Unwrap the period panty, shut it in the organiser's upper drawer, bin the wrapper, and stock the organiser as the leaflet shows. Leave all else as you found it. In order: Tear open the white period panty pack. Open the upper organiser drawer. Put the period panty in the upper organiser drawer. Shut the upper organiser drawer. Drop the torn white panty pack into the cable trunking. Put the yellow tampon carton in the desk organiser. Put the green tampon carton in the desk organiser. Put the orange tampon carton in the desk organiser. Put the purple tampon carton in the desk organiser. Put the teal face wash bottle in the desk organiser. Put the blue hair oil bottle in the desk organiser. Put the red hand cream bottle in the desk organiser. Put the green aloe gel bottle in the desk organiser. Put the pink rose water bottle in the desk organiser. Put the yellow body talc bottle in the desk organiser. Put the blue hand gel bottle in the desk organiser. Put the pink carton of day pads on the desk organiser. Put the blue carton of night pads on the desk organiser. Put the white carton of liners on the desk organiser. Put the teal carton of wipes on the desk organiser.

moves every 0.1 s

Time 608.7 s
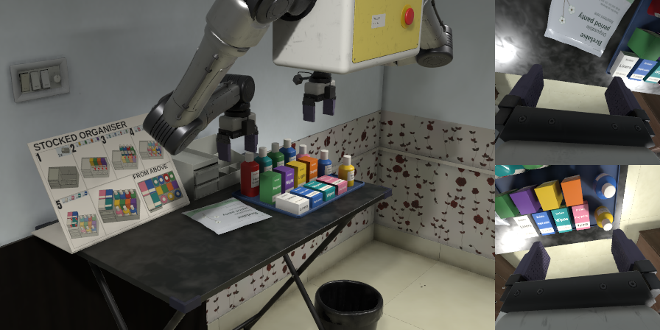C519 R551620710500600500566500575094e627562683 L489629641500600500566500575094e456586567

hold
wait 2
R500499500e501502501 Le499503501
Re501503502 L500499500
Re501504502 Le498507501
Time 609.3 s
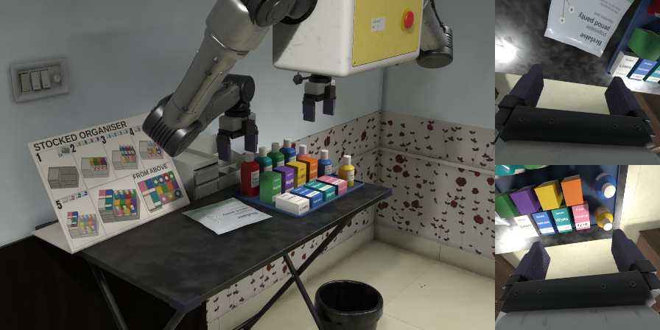C519 R551620710500600500566500575094e627562684 L489628642500600500566500575094e455587567

Re501504502 Le498507501
Re502505503 Le498509502
Re502506503 Le497510502
Re502507503 Le497511503
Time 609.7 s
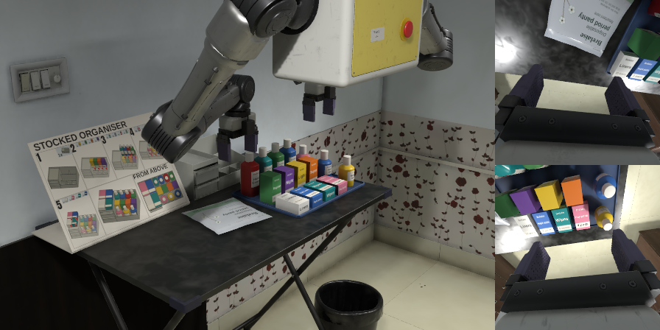C519 R551620710500600500566500575094e628565685 L489628641500600500566500575094e454591568

Re502508504 Le497512503
Re502509504 Le497513504
Re502509504 Le497514504
Re502509505 Le497514505
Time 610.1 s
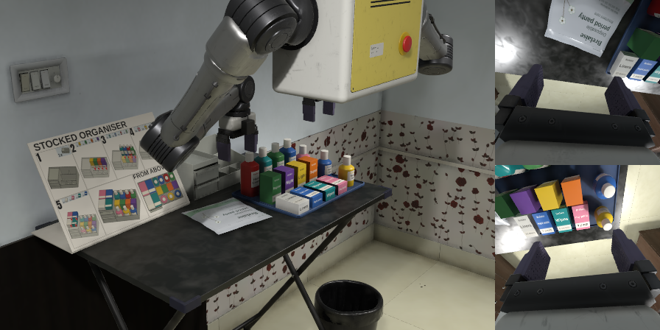C519 R551620710500600500566500575094e629568687 L489628641500600500566500575094e453597569

Re502510505 Le497515505
Re501511504 Le497515506
Re501511504 Le498515506
Re501510504 Le498515506
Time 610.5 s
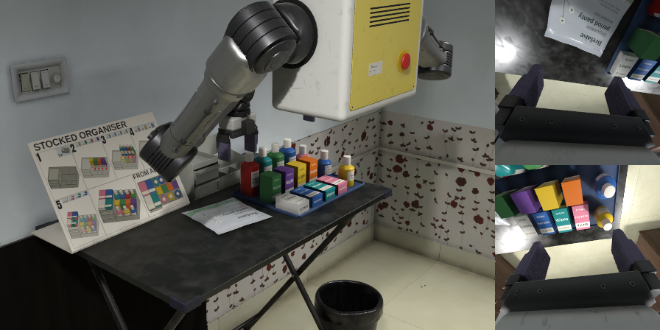C519 R551620710500600500566500575094e630573688 L489628641500600500566500575094e452603572

Re501510504 Le498514507
Re501511504 Le498514507
Re500511504 Le497513507
Re500511504 Le494510508
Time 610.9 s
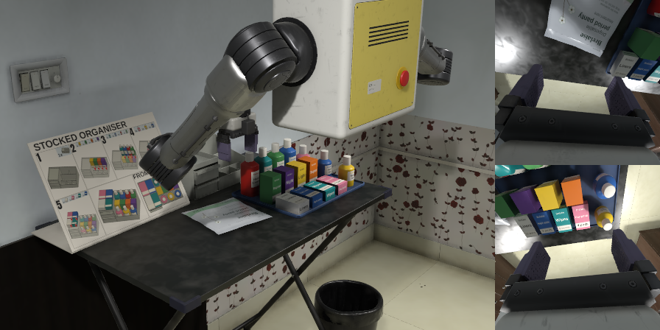C519 R551620710500600500566500575094e630578690 L489628641500600500566500575094e451610575

Re500511504 Le490505509
Re500512504 Le488503509
Re499512504 Le487502509
Re499513504 Le488502509
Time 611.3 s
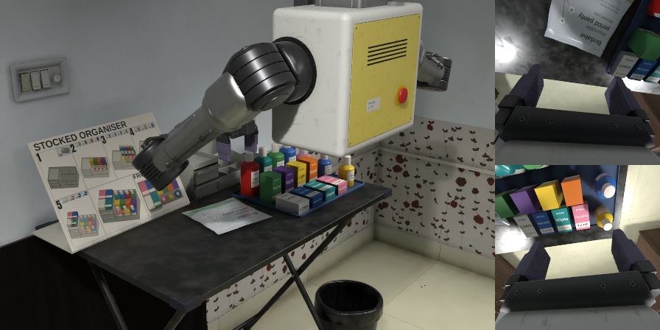C519 R551620710500600500566500575094e630583692 L489628641500600500566500575094e446611578

Re499513504 Le490502509
Re499513504 Le491503508
Re498514504 Le492503508
Re498515503 Le493504508
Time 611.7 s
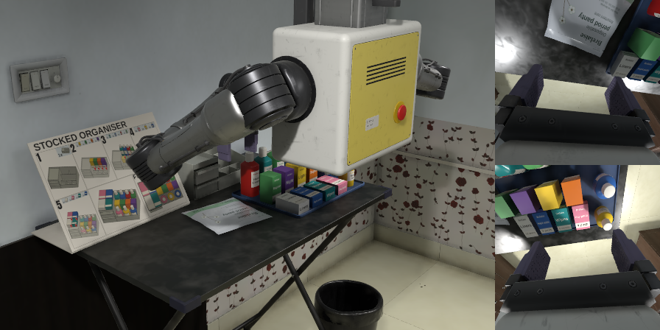C519 R551620710500600500566500575094e629589694 L489628641500600500566500575094e442613582

Re498513503 Le494504507
Re498511503 Le495502505
R500501500e498509502 Le495501504
Re498508502 L500501500e496501503
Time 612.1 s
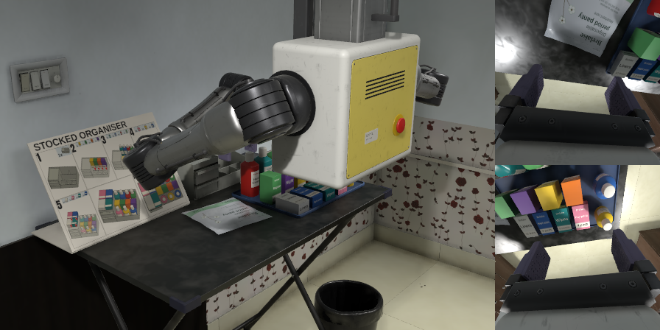C519 R551620710500600500566500575094e629594695 L489628641500600500566500575094e439614585

Re499507502 Le497502503
hold
Re499505501 Le498501501
L500501500
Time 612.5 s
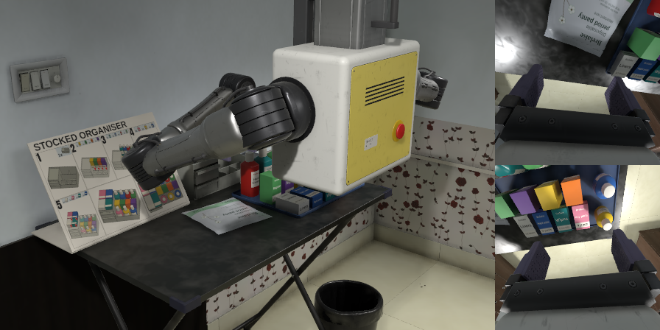C519 R551620710500600500566500575094e628596695 L489628642500600500566500575094e438614586

hold
hold
hold
R496505494500500500460e499499501 L495506503500501500460e494494498
R491510487500501500460e497498503 L488513507500502500460e487486495
